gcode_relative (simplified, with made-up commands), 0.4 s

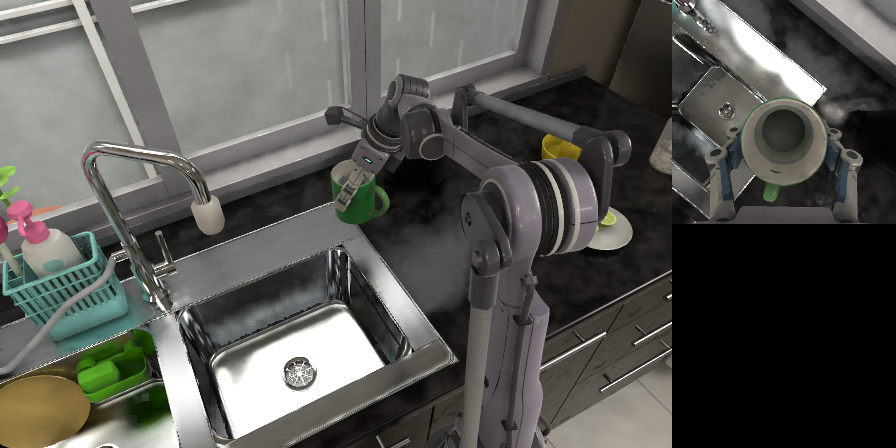R 490 -66 1018, 33 27 -91, 62 -78 0, 78. Camera -123 222 1616, 65 -27 -71, -44 -90 -6

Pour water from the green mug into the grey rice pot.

G91 G1 X29.4 Y-59.3 Z16.6 A0.0 B-0.5 C-15.3 S67.7
